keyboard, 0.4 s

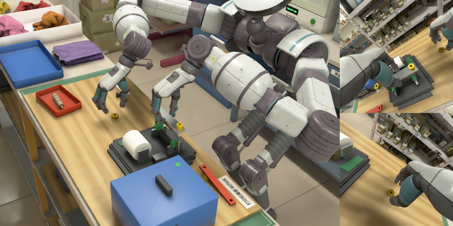R -187 896 1319, 0 100 1, -86 1 -51, 51, tips 22 23 154, 30 93 155, 6 94 154. L 15 808 1152, 0 100 0, 85 0 53, 25, tips 21 -35 156, 31 -81 157, 4 -81 157. Base. Camera 1815, 2 57 82, 100 -3 0

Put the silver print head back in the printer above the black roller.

R> x1 middle 0 -1 0 L> f4 i1 l1 x15
